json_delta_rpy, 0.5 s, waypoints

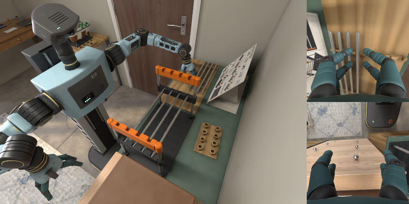R 302 -340 255, 0 0 -100, 0 100 0, 112, tips 19 -66 131, 19 66 131, -19 66 131, -19 -66 131. L 404 568 79, 26 2 -97, -96 -5 -26, 23, tips 19 19 130, 19 -20 131, -19 -20 131, -19 20 131. Base. Camera 707 -274 835, -41 52 -75, 83 55 -7

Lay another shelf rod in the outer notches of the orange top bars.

{"right": {"thumb": {"thumb_x": 0.0, "thumb_y": 0.1, "thumb_z": 0.0}, "index": {"index_x": 0.0, "index_y": -0.1, "index_z": 0.0}, "middle": {"middle_x": 0.0, "middle_y": -0.1, "middle_z": 0.0}, "ring": {"ring_x": 0.0, "ring_y": 0.1, "ring_z": 0.0}}, "left": {"position": {"x": 6.3, "y": 11.6, "z": -24.2}, "grip": 0.14, "thumb": {"thumb_x": 0.0, "thumb_y": -1.7, "thumb_z": 1.0}, "index": {"index_x": 0.0, "index_y": 1.9, "index_z": 0.6}, "middle": {"middle_x": 0.0, "middle_y": 2.0, "middle_z": 0.6}, "ring": {"ring_x": 0.0, "ring_y": -1.9, "ring_z": 0.6}}, "base": {"forward": 0.1, "left": -0.1, "turn_left": 0.0}}
